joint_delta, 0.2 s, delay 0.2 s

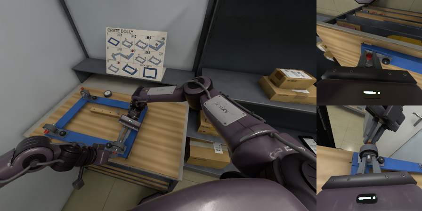R joints 80 11 -113 56 -49 67 -10, 453 57 81, -60 66 -46, 52 75 41, 16. L joints 64 64 -83 128 -54 -15 113, 387 105 85, 19 -44 -88, 54 79 -28, 17. Torso joints 771. Base. Camera 132 -26 641, 63 -23 -74, -34 -94 0

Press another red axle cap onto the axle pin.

R499500501502500499500484 L500497500497500499500483 B500500500
